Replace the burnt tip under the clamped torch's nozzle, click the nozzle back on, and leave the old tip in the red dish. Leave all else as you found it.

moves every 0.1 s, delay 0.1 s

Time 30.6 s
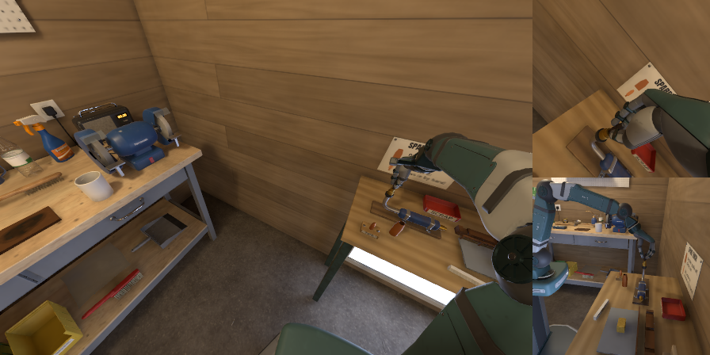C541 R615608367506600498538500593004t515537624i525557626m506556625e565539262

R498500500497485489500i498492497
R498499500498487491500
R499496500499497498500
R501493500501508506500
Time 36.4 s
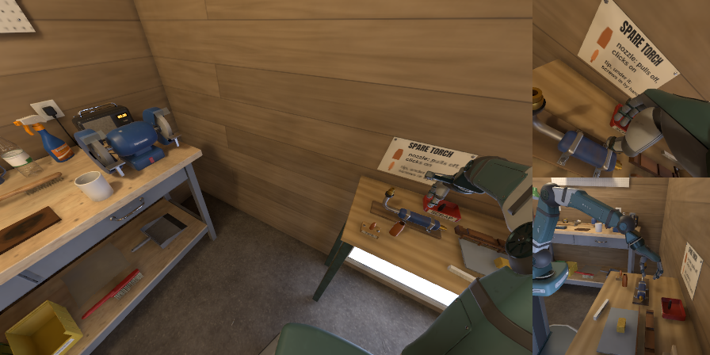C541 R643618356500600500563500578031t515524624i524570625m507570625e574541265

R445500486500493500500
R445500486499493501500
R445500486499492501500
R446501487499491501500
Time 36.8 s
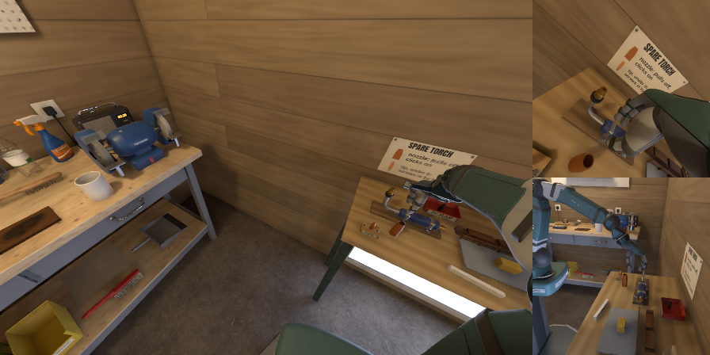C541 R624618350501600501556499583031t515524624i524570625m507570625e562536253

R449504487500492501500
R455509489500492501500
R469514493
R483517497499497501500
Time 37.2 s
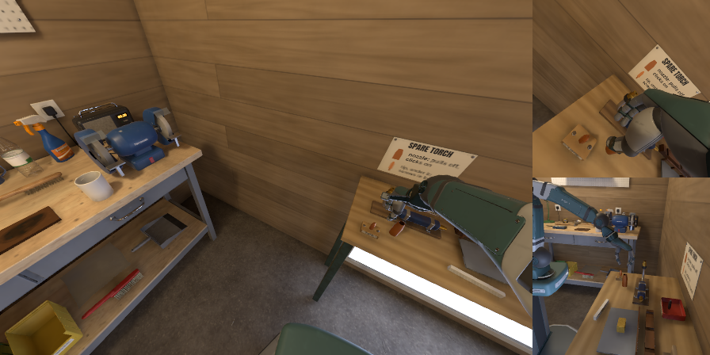C541 R601620343501600501545499589031t515524624i524570625m507570625e554535242

R493514500
R497509501
R498504501
hold
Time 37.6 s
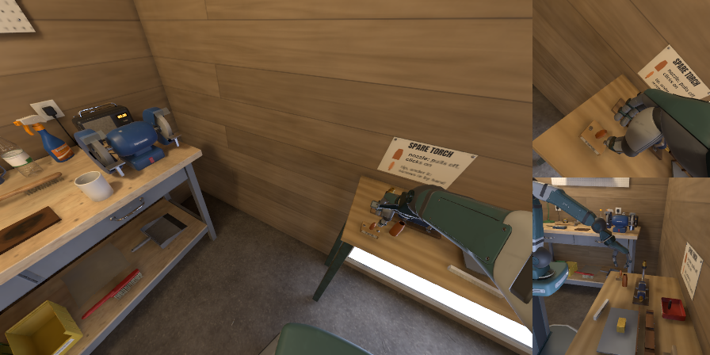C541 R597626342500600500543500591031t515524624i524570625m507570625e554535242

R500500500
hold
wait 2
R499505500t500504500i500495500m500496500
R498510500500499500500
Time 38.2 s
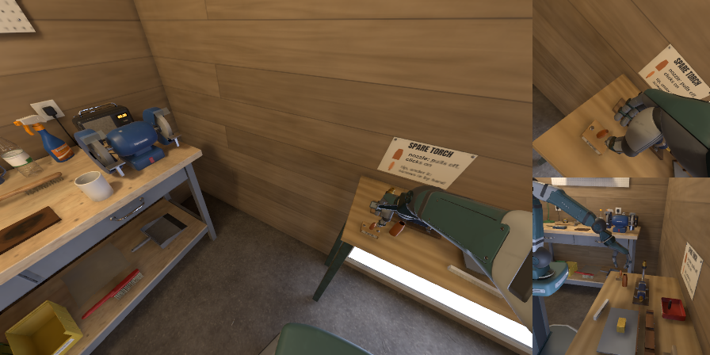C541 R596626342500600500543500590031t515524624i524570625m507570625e554535242

R497516501i500495500m500496501
R497519500t500503501i500494500m500496501
R498518500t500503500i500495500m500495500
R498514500t500503500i500494500m500494500
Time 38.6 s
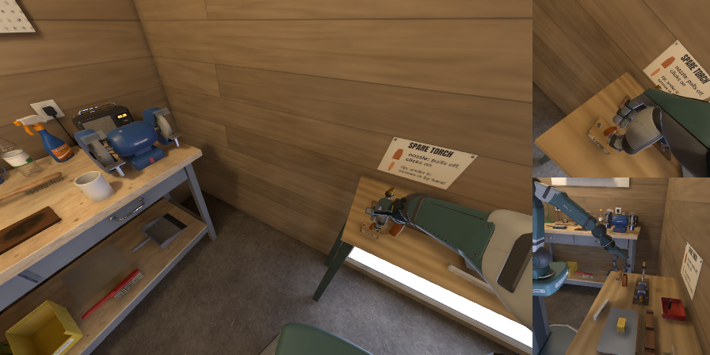C541 R595633342500600500542500591020t515528624i524563626m507565626e555535245

R499511500t500505500i500494500m500494500
R500507500i500494500m500495500
R500504500t500504500i500494500m500494500
Rt500505500i500494500m500494500
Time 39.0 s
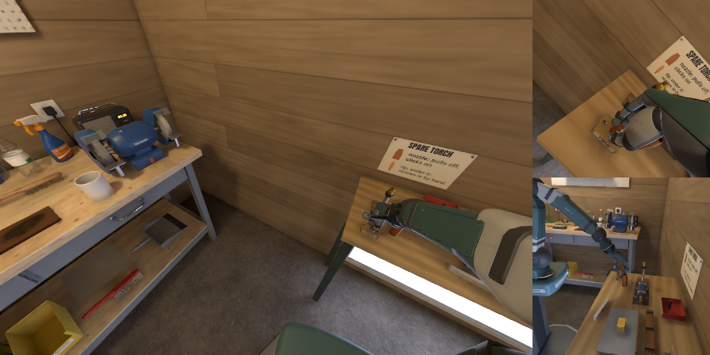C541 R595637342500600500542500591009t516533625i524557626m507558626e556535247

Rt500501500i499498500m500499500
Rt500505498i499497498m500498498
Rt501510496i498495497m499496496
R500500500t501514495i498493496m499494496
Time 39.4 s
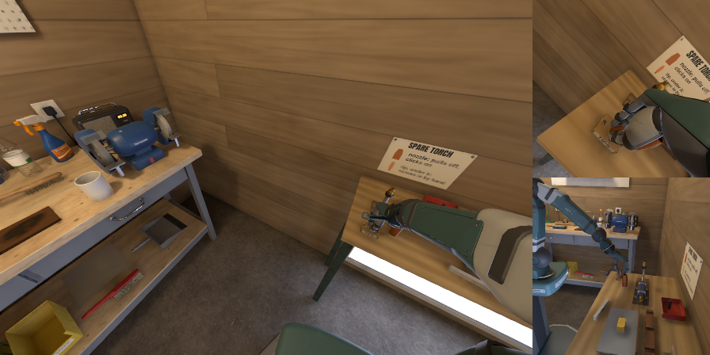C541 R595637342500600500542500591007t515534624i524555626m507556626e556535248

R500498500i498493497
R500495500
R500493500t501508498i499496499m500496499
R500491500
